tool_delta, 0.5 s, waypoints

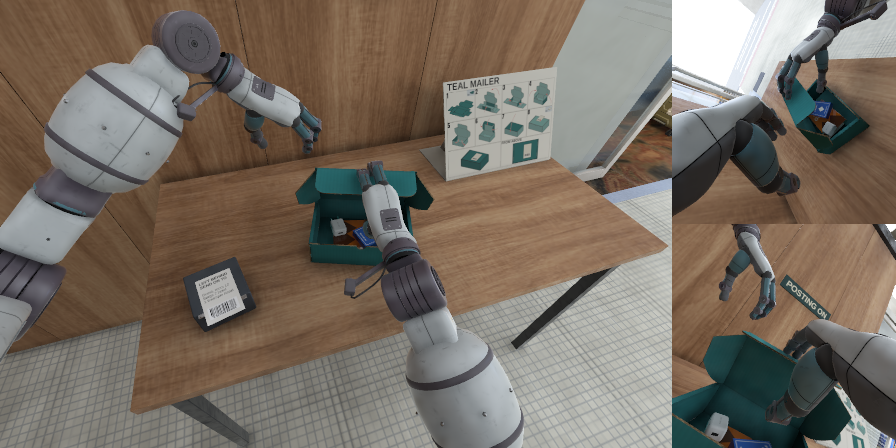R 68 465 495, -12 57 81, -8 -82 57, 100, tips 21 0 153, 30 119 154, 6 121 153. L -112 369 579, 1 92 39, -100 -1 4, 77, tips 21 -9 153, 30 -106 155, 5 -107 155. Base. Head 2 48. Camera 1451, 0 74 68, 100 0 0

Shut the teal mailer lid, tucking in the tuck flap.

R499508501504500500485t500500500i500485502m500487502 L498500503500500500499t500500500i500500500m500500499 B500500500
